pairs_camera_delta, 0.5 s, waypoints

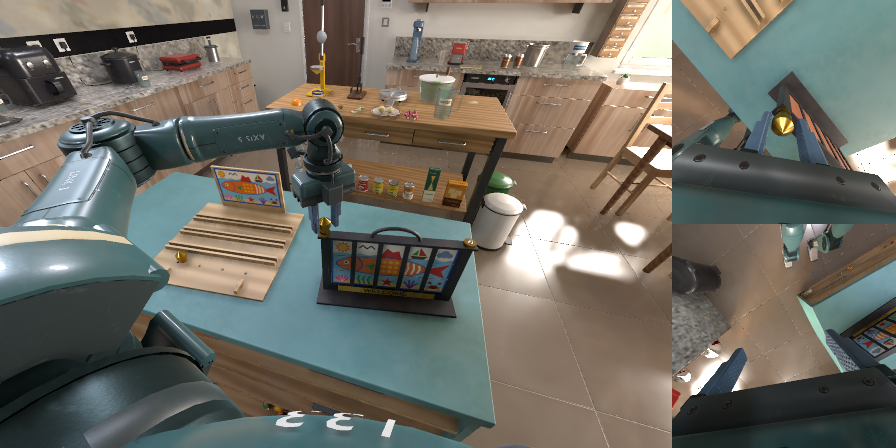R 362 115 123, 0 77 64, -83 -36 43, 110. L -22 -2 557, 0 77 64, 88 -31 37, 35. Base. Head 34 40. Camera 585, 0 -76 -64

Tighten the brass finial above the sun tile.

R: position x=+0 y=+0 z=+0 | L: position x=+0 y=+0 z=+0 rotation rx=+0.0 ry=-5.0 rz=-4.2 grip=-35 | base forward=+0 left=+0 turn_left=+0.0 | head pan=-0.1 tilt=+0.0
